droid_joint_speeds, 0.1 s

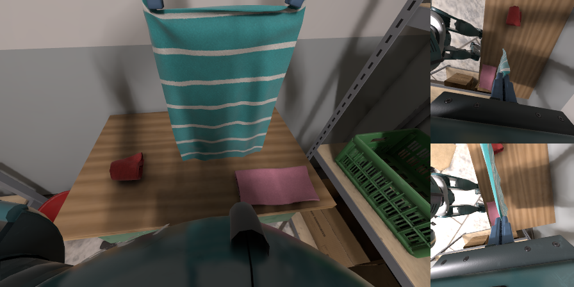R joints 126 17 -87 59 -53 109 -50, 465 -63 1265, -6 23 -97, 97 25 0, 2. L joints 137 29 -97 78 130 -113 -21, 410 147 1264, -2 0 -100, 97 24 -2, 2. Torso joints 366. Base. Camera 108 12 1293, 67 10 -73, 15 -99 0

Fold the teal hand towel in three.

[0.00, 0.00, 0.00, 0.00, 0.00, 0.00, 0.00, 0.99, 0.00, 0.00, 0.00, 0.00, 0.00, 0.00, 0.00, 1.00, 0.000, 0.000, 0.000, 0.00]
